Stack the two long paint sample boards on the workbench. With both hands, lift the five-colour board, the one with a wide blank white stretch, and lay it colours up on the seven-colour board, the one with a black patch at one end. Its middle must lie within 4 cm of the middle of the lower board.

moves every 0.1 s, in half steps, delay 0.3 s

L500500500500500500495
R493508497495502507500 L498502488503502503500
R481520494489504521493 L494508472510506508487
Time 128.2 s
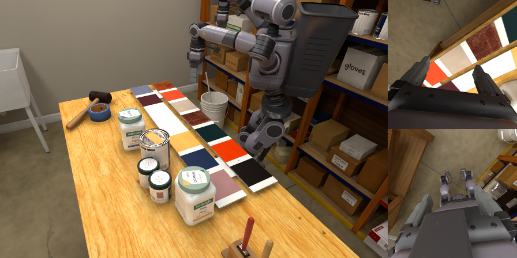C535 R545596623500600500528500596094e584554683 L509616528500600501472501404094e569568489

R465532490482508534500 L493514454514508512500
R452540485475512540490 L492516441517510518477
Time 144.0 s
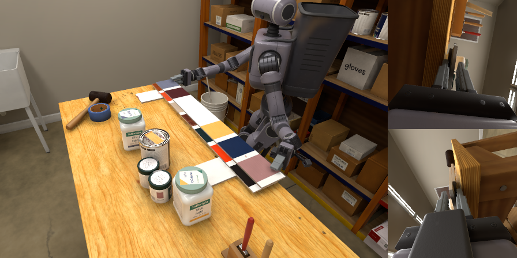C535 R473653595421499438500600499020e574652672 L577653408441499419501400501021e619674521

R540502525501500498520 L540502523503500499519
R555496533 L558496532e528500533
R560484533500500500540 L562484534500502500540
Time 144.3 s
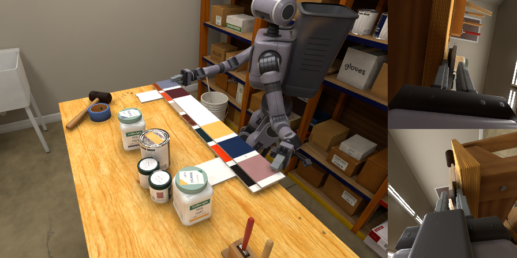C535 R473653595421499438499600499020e574652672 L577653408441499419501400501021e619674521

R554474531500500500540e526508558 L555476529
R546466525500500500529 L546468525
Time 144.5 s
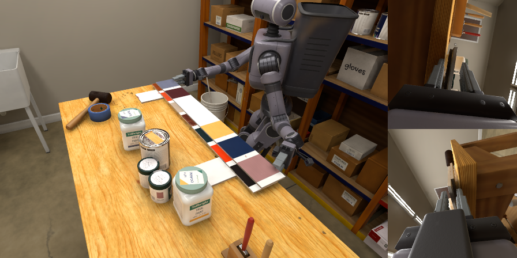C535 R477653597421500439500600500021e577654677 L581654410442500419500400500040e622674523

R526476515 L526476515
hold
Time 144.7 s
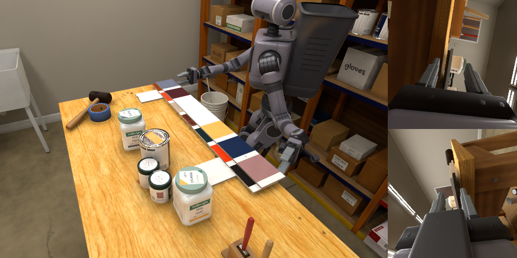C535 R484652601421500439500600500050e581657683 L588652414441500419500400500070e625674527

hold
hold
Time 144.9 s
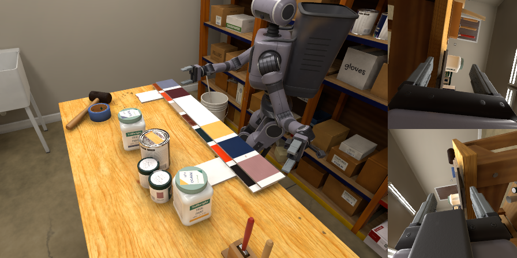C535 R489648604421500439500600500079e583657689 L593648417441500419500400500080e629673529

R500500500 L500500500
hold
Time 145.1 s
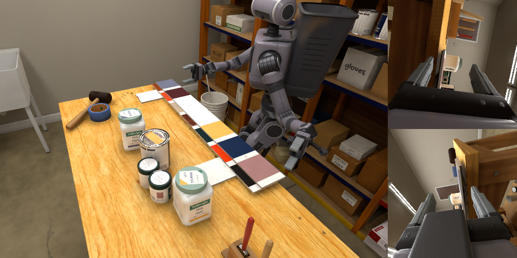C535 R490647605421500439500600500079e584657690 L594647418441500419500400500080e630673529

hold
hold
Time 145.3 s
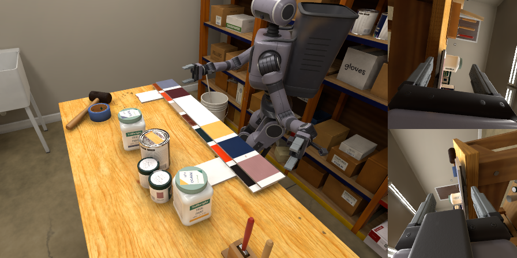C535 R490647605421500439500600500079e583657690 L594647418441500419500400500080e630673529

hold
hold
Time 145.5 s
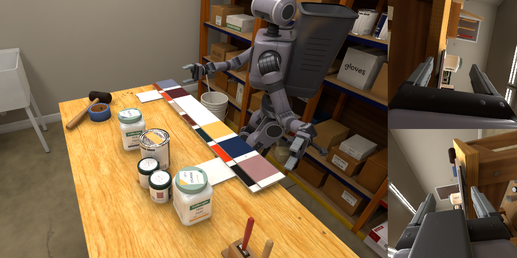C535 R490647605421500439500600500079e583657690 L594647418441500419500400500080e629673529

hold
hold
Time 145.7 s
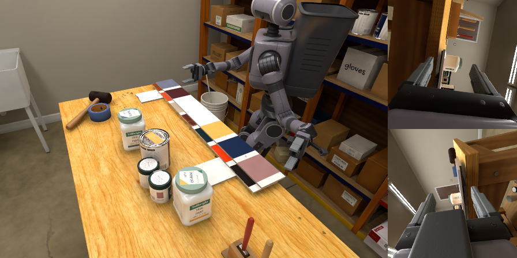C535 R490647605421500439500600500079e583657690 L594647418441500419500400500080e629673529

hold
hold
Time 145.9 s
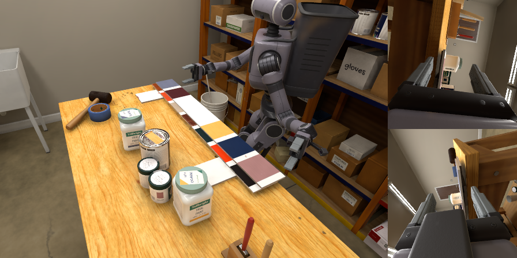C535 R490647605421500439500600500079e583657690 L594647418441500419500400500080e629673529

done
